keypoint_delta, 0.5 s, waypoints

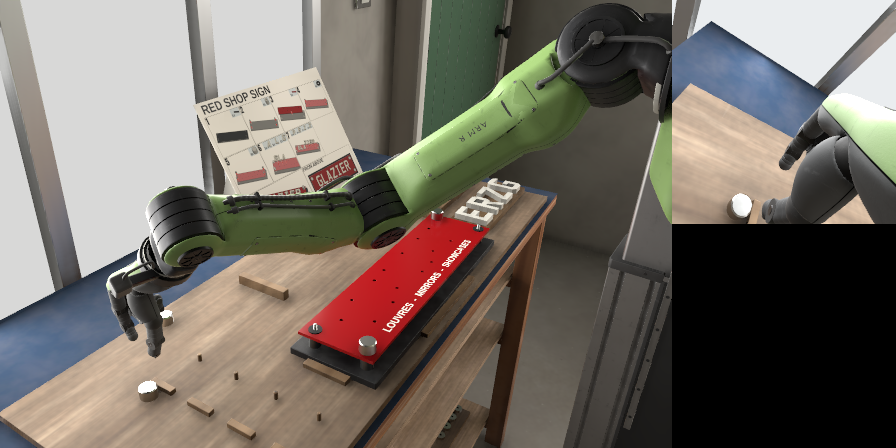R -248 481 612, 0 100 0, -76 0 65, 19, tips 15 23 125, 15 71 125, 6 44 74, -10 40 66. Base. Camera 579, 0 45 89, 100 -1 0

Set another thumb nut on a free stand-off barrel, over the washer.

R499501497504500498497500504t500500500i500500500m500500500r500500500 B500500502
